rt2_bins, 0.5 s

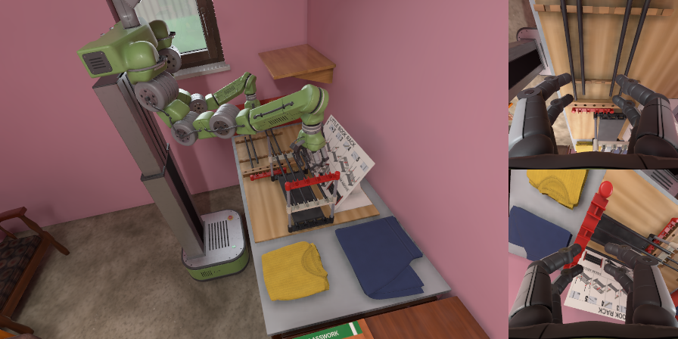R 564 -434 361, 0 2 -100, -48 88 1, 33, tips 19 -24 146, 18 25 146, -18 25 146, -18 -25 146. L 449 197 198, 0 -16 -99, 100 0 0, 64, tips 18 40 147, 18 -40 146, -18 -40 146, -18 40 146. Base. Camera 323 -1078 952, 4 75 -66, 98 -17 -13

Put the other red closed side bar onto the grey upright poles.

0 128 143 120 127 128 201 188 128 128 128 128 128 128 128 128 128 128 128 128 129 40 97 113 128 129 124 128 128 128 128 128 128 128 128 128 128 128 128 128 128 128
